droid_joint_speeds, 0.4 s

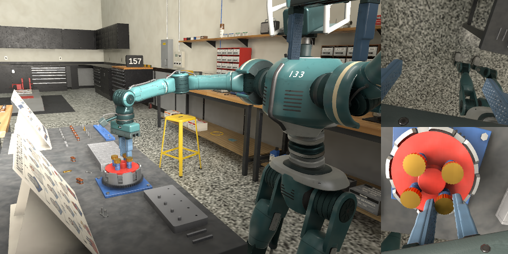R joints 87 45 -94 72 89 -83 1, 558 -321 992, 0 -1 -100, 43 -90 1, 23. L joints -22 137 35 68 130 -108 8, 435 407 1361, 0 0 -100, 0 -100 0, 110. Torso joints 478. Base. Camera 836 738 1355, -45 -86 -23, -89 46 1

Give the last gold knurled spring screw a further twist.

[0.04, 0.00, -0.03, -0.02, 0.06, 0.01, 2.22, 1.00, -0.01, 0.02, 0.01, -0.05, 0.01, -0.03, -0.02, 0.00, -0.011, 0.000, 0.000, 0.000]
